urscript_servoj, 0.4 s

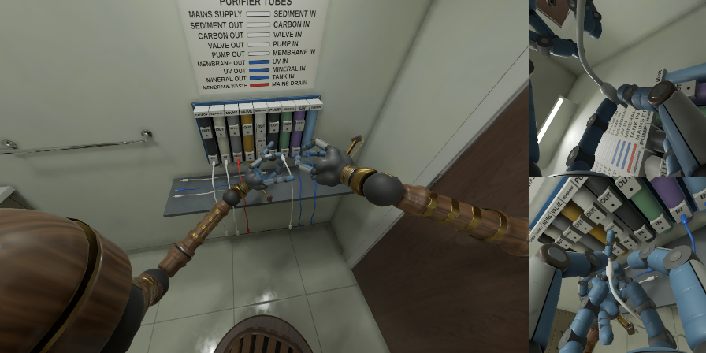R joints 56 79 -93 138 23 -44 -118, 659 8 1184, 69 66 -29, -21 -20 -96, 40, tips 0 -30 179, 30 0 179, 0 30 179, -30 0 179. L joints 75 27 -90 103 -17 41 64, 694 112 1128, 45 -66 60, 27 -54 -80, 7, tips 0 12 179, 129 0 171, 1 -14 178, -116 0 177. Torso joints 338. Base. Head 15 44. Camera 115 21 1586, 69 19 -70, 26 -97 0
servoj([0.9711, 1.3852, -1.6176, 2.4055, 0.3955, -0.7671, -2.0577]) # right
rq_move(203) # right
set_thumb([0.000, -0.030, 0.179]) # right
set_index([0.030, 0.000, 0.179]) # right
set_middle([0.000, 0.030, 0.179]) # right
set_ring([-0.030, 0.000, 0.179]) # right
servoj([1.3111, 0.4790, -1.5757, 1.7912, -0.2916, 0.7142, 1.1119]) # left
rq_move(246) # left
set_thumb([0.000, 0.012, 0.179]) # left
set_index([0.129, 0.000, 0.171]) # left
set_middle([0.001, -0.014, 0.178]) # left
set_ring([-0.116, 0.000, 0.177]) # left
set_torso([0.338])
set_base([0.000, 0.000, 0.0000])
set_head([0.2630, 0.7663])

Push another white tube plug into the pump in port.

servoj([0.9152, 1.2808, -1.6398, 2.3557, 0.3344, -0.7462, -2.0418]) # right
servoj([1.2224, 0.4700, -1.4962, 1.7015, -0.2687, 0.8443, 1.0593]) # left
rq_move(255) # left
set_thumb([0.001, -0.008, 0.166]) # left
set_index([0.130, 0.000, 0.170]) # left
set_middle([-0.003, 0.015, 0.158]) # left
set_base([0.000, 0.000, 0.0002])
set_head([0.2612, 0.7668])
